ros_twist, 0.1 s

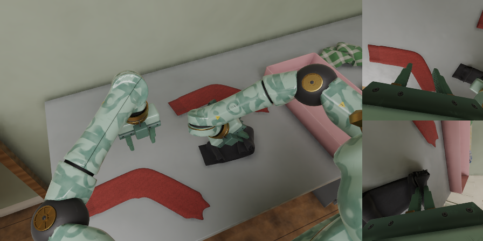R 511 -129 51, -10 -73 -68, -9 -67 74, 8. L 574 191 145, -1 0 -100, -2 -100 0, 52. Base. Camera 161 255 750, 56 -26 -78, -43 -90 -1

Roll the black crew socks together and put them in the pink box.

right_twist: {linear: {x: -0.014, y: -0.060, z: 0.004}, angular: {x: -0.24, y: 0.02, z: -0.14}}
right_gripper: {position: 0.007}
left_twist: {linear: {x: 0.000, y: 0.000, z: 0.000}, angular: {x: 0.00, y: 0.00, z: 0.00}}
left_gripper: {position: 0.052}
cmd_vel: {linear: {x: 0.000, y: 0.000}, angular: {z: 0.00}}
